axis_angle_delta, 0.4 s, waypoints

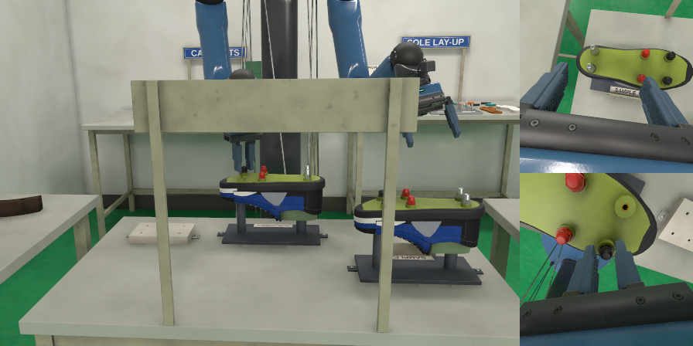R 490 -52 970, 0 0 -100, 56 -83 0, 25. L 640 408 1085, 61 21 -77, 6 -97 -21, 94. Base. Camera 1803 151 1304, -96 -12 -26, -12 99 -2

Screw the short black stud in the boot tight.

right position: 0.0 0.0 0.1; rotation: 0.00 0.00 1.00 33.6
left position: 0.0 0.0 0.0
base: 0.0 0.0 0.0
